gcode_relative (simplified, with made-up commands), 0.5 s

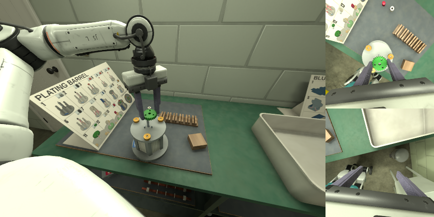R 383 -348 290, 0 0 -100, 0 -100 0, 128. L 388 261 216, 1 0 -100, 90 -43 1, 54. Head 32 38. Camera 143 46 490, 67 42 -62, 53 -85 0

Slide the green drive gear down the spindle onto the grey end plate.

T2 G91 G1 X-5.2 Y5.4 Z-11.3 A0.0 B0.0 C0.0 S44.3
